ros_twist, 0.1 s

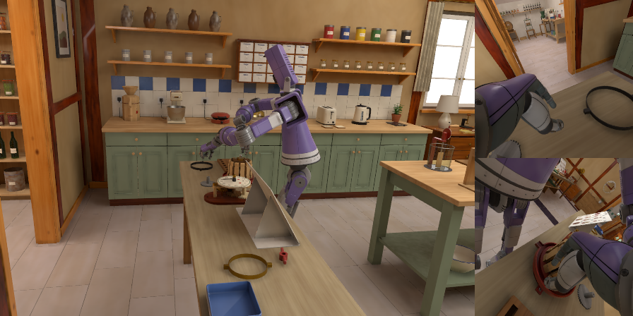R 282 -30 158, 9 9 -99, -56 83 3, 15, tips 15 26 124, 15 69 126, 6 43 74, -10 40 66. L 520 61 126, 9 -38 -92, -98 -22 -1, 15, tips 15 -25 125, 15 -68 125, 6 -43 74, -10 -40 66. Base. Camera 50 2291 779, 11 -95 -27, -99 -13 5

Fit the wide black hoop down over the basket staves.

right_twist: {linear: {x: 0.058, y: -0.050, z: -0.020}, angular: {x: -0.05, y: 0.10, z: -0.74}}
right_gripper: {position: 0.015}
right_thumb: {thumb_x: 0.000, thumb_y: 0.000, thumb_z: 0.000}
right_index: {index_x: 0.000, index_y: 0.000, index_z: 0.000}
right_middle: {middle_x: 0.000, middle_y: 0.000, middle_z: 0.000}
right_ring: {ring_x: 0.000, ring_y: 0.000, ring_z: 0.000}
left_twist: {linear: {x: 0.125, y: -0.178, z: -0.072}, angular: {x: -0.08, y: 0.04, z: -0.14}}
left_gripper: {position: 0.015}
left_thumb: {thumb_x: 0.000, thumb_y: 0.000, thumb_z: 0.000}
left_index: {index_x: 0.000, index_y: 0.000, index_z: 0.000}
left_middle: {middle_x: 0.000, middle_y: 0.000, middle_z: 0.000}
left_ring: {ring_x: 0.000, ring_y: 0.000, ring_z: 0.000}
cmd_vel: {linear: {x: 0.000, y: 0.000}, angular: {z: 0.00}}
